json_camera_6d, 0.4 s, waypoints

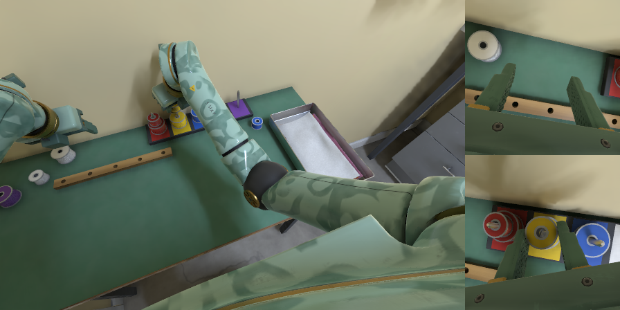R -169 -146 600, -33 15 93, 75 -56 36, 35. L -388 -54 516, -16 7 98, 94 -29 18, 63. Base. Head -20 57. Camera 524, 0 -54 -84
{"right": {"position": [-0.169, -0.146, 0.600], "rotation": [-0.574, -0.816, -0.067, 0.750, -0.557, 0.357], "gripper": 0.035}, "left": {"position": [-0.388, -0.054, 0.516], "rotation": [-0.300, -0.954, 0.016, 0.940, -0.293, 0.177], "gripper": 0.063}, "base": [0.000, 0.000, 0.000], "head": [-0.353, 1.001]}

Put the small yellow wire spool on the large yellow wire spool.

{"right": {"position": [-0.169, -0.141, 0.609], "rotation": [-0.574, -0.816, -0.069, 0.750, -0.557, 0.357], "gripper": 0.025}, "left": {"position": [-0.388, -0.054, 0.516], "rotation": [-0.300, -0.954, 0.016, 0.940, -0.293, 0.177], "gripper": 0.063}, "base": [0.000, 0.000, 0.000], "head": [-0.354, 1.001]}
